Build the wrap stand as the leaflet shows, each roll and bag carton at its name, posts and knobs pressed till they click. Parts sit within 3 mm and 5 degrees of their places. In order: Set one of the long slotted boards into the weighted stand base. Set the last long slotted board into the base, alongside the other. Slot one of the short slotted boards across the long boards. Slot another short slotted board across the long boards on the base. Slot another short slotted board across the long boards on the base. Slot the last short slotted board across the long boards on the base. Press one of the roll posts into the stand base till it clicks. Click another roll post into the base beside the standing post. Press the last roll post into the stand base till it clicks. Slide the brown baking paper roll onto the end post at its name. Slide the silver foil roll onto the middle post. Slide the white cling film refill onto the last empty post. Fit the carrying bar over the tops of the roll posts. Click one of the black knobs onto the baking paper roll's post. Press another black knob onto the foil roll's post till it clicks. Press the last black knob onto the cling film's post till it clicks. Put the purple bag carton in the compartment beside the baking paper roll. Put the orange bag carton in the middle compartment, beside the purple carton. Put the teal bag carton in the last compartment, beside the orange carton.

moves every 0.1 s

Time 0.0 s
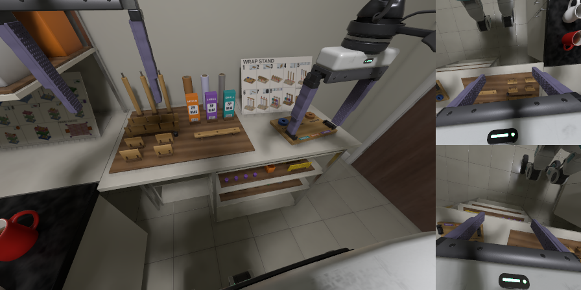C544 R563559327500600500404500474128e615491272 L454535311500600500404500473128e411481251 E485545

hold
R500497500 L500497500
R500490500e500491500 L500490500e500491500
R500483500e500482500 L500483500e500482500
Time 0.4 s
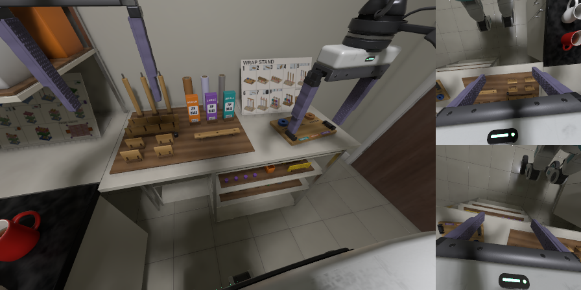C544 R563559327500600500404500474128e615492272 L454534311500600500404500474128e411482251 E485545

R500482500e500479501 L500482500e499479500
R500487500e500485501 L500487500e499485500
R500494500 L500494500
hold
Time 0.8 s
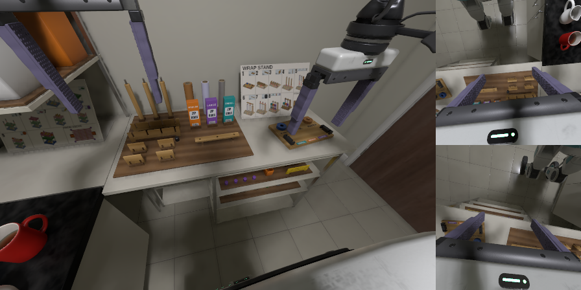C544 R563560327500600500404500474128e615491273 L455535311500600500404500473128e411481251 E485545

hold
hold
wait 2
B501500497
B501500490
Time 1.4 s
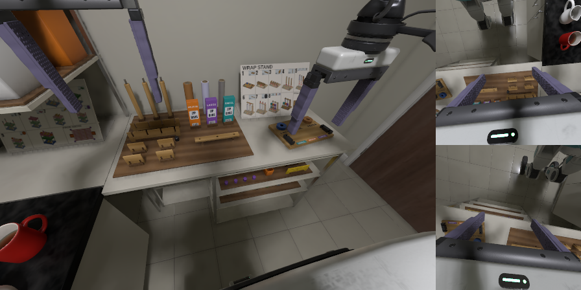C544 R563559327500600500404500474128e615491273 L455535311500600500404500473128e411481251 E485545

B502500483
L500500500 B503500477
R501500500 B505500470
L500500501 B506500463
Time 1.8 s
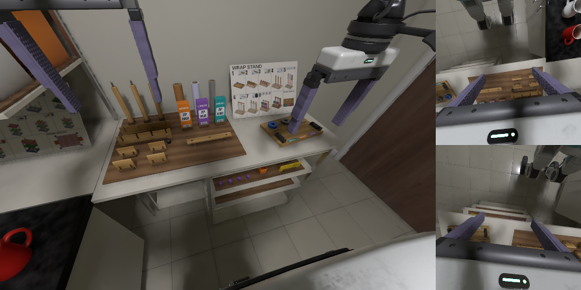C544 R563559327500600500404500474128e615491272 L454535311500600500404500473128e411481251 E485545

L501500501 B506500457
B507499452
B508499447
B508500442
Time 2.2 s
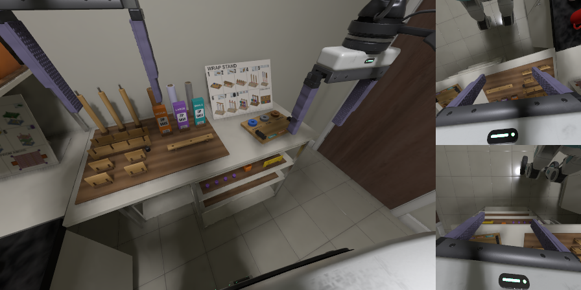C544 R563559327500600500404500474128e615491272 L455534311500600500404500473128e411481251 E485545

B509500436
B510499432
R501500500 L501500500 B510499429
B511499425
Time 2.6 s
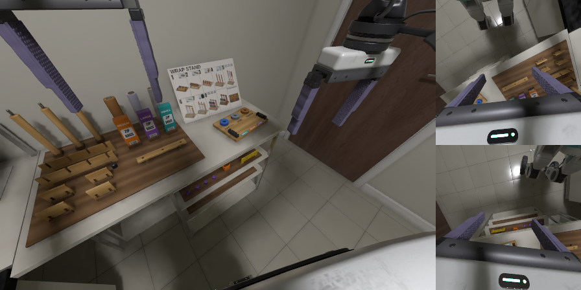C544 R563559326500600500404500474128e615491272 L455535311500600500404500473128e411481251 E485545

B511499422
B512499420
B512500419
B512500418
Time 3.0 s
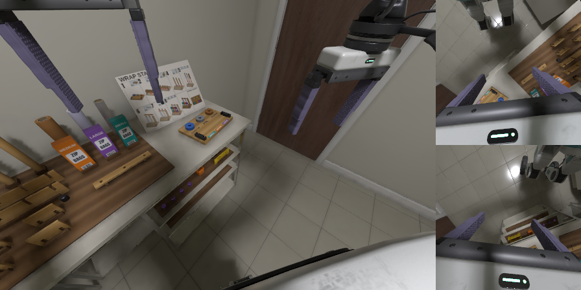C544 R563559326500600500404500474128e615492272 L455535311500600500404500473128e411481251 E485545

L500500500 B512499417
B512498416
R501500500 B512499417
B512499419
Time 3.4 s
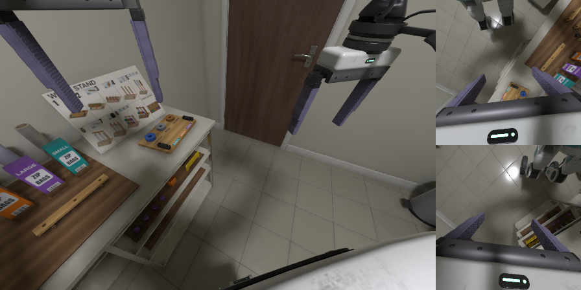C544 R563559326499600500404499474128e615492272 L455535311500600500404500473128e411481251 E485545

B511499421
B511499422
B511499425
B510500429
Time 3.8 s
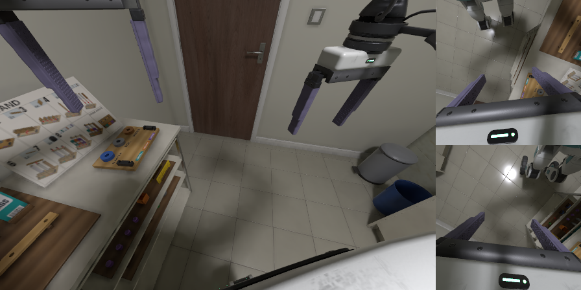C544 R563559326499600500404499474128e615492272 L455535311500600500404500473128e411481251 E485545

B509500433
B509499436
B509499441
B508500447
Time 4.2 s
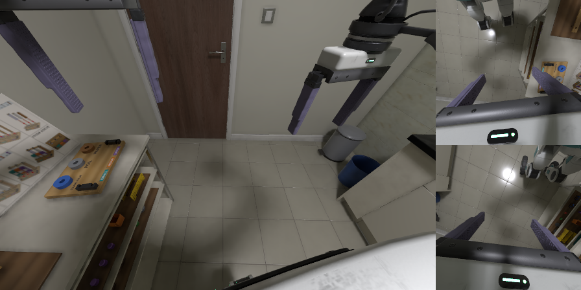C544 R563559326499600500404499474128e615492272 L455535311500600500404500473128e411481251 E485545

R499500500 L499500500 B507500452
B506500458
B505500464
B504500470
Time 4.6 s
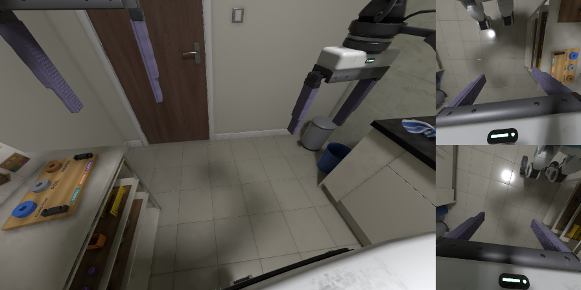C544 R563559326500600500404500474128e615491272 L455535311500600500404500473128e411481251 E485545

B503500477
R499500500 L499500499 B503500484
B502500491
R499500501 L499500500
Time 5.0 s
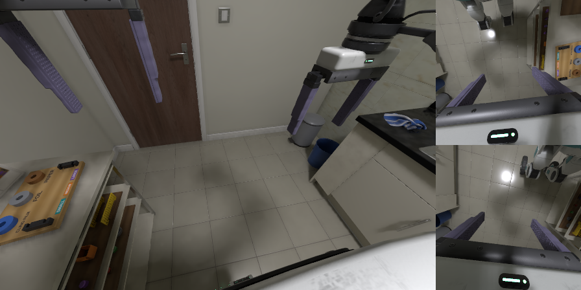C544 R563559327500600500404500474128e615491272 L454535311500600500404500473128e411481251 E485545

B504500506
B509500517
B516500527
B522501536
